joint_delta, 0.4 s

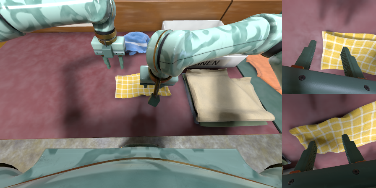R joints 107 23 -89 131 114 -115 146, 412 -49 79, 28 3 -96, 1 100 3, 51. L joints 112 30 -95 100 133 -109 -76, 515 118 83, -6 1 -100, 0 -100 -1, 50. Torso joints 192. Base. Head 0 62. Camera 199 0 404, 47 0 -88, 0 -100 0

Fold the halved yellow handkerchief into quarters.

R521337470406468479576500 L496518499556470519529500
